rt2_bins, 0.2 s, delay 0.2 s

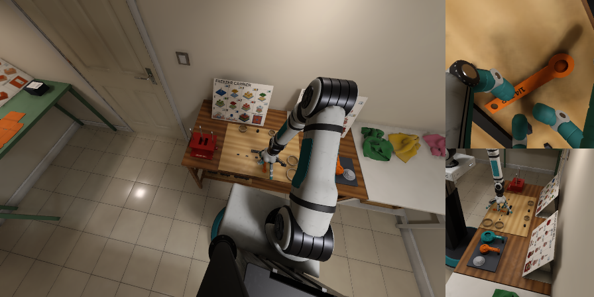R 466 54 37, 0 0 -100, -13 99 0, 29, tips 0 -22 133, 113 -37 129, 13 18 132, -13 18 133, -113 -36 129. Base. Camera 4 207 963, 45 14 -88, 31 -95 0

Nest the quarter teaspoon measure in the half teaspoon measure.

0 128 128 122 128 128 128 208 128 128 128 128 128 128 128 128 128 128 128 128 128 128 128 128 128 128
